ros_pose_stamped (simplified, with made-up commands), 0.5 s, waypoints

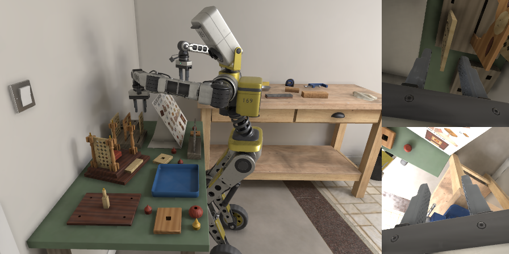R 367 -291 310, 0 -1 -100, 85 -53 0, 46. L 545 0 175, 0 0 -100, 97 25 0, 40. Base. Camera -109 1211 633, 25 -89 -39, -96 -27 0
right_pose: {position: {x: 0.3673, y: -0.2909, z: 0.3096}, orientation: {x: 0.875, y: 0.484, z: -0.002, w: 0.002}}
right_gripper: {position: 0.0465}
left_pose: {position: {x: 0.5447, y: -0.0004, z: 0.1751}, orientation: {x: -0.613, y: -0.790, z: 0.000, w: 0.002}}
left_gripper: {position: 0.0401}
base: {forward: 0.0000, left: 0.0000, turn_left: 0.000}

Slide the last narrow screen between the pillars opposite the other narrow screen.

right_pose: {position: {x: 0.3673, y: -0.2909, z: 0.3096}, orientation: {x: 0.873, y: 0.488, z: -0.002, w: 0.002}}
left_pose: {position: {x: 0.5411, y: 0.0123, z: 0.1253}, orientation: {x: -0.614, y: -0.789, z: 0.000, w: 0.001}}
base: {forward: -0.0001, left: 0.0000, turn_left: 0.000}
